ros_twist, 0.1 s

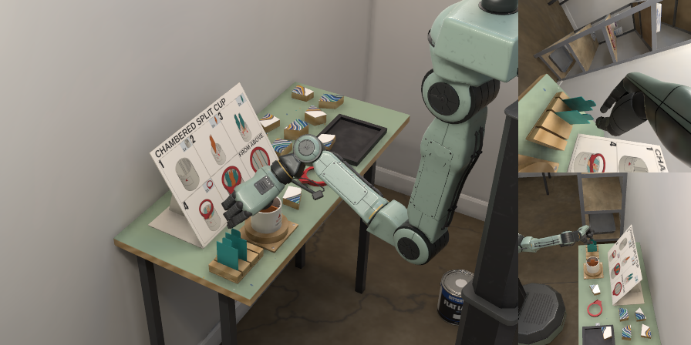R 542 183 147, 54 21 -82, -11 98 17, 3, tips 20 40 148, 21 72 150, 8 53 89, -13 48 80. Camera -569 1154 1390, 58 -55 -60, -70 -71 -2

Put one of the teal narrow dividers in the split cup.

twist: {linear: {x: 0.000, y: -0.001, z: -0.077}, angular: {x: 0.00, y: 0.00, z: 0.00}}
gripper: {position: 0.003}
thumb: {thumb_x: 0.000, thumb_y: 0.000, thumb_z: 0.000}
index: {index_x: 0.000, index_y: 0.000, index_z: 0.000}
middle: {middle_x: 0.000, middle_y: 0.000, middle_z: 0.000}
ring: {ring_x: 0.000, ring_y: 0.000, ring_z: 0.000}
